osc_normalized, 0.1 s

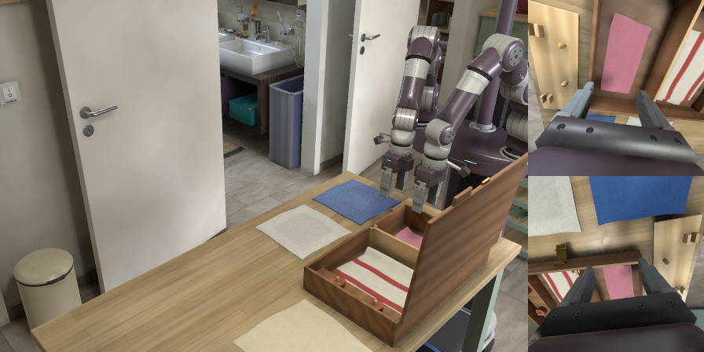R 452 -26 146, 9 0 -100, -100 0 -9, 77. L 452 87 142, 10 0 -100, 100 1 10, 77. Base. Camera 1718 715 953, -61 -63 -47, -72 69 0

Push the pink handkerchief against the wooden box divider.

[-0.001, 0.006, 0.001, -0.005, 0.001, 0.000, -0.63, -0.001, 0.006, 0.000, -0.005, 0.001, 0.000, -0.63, 0.005, 0.140, 0.001]
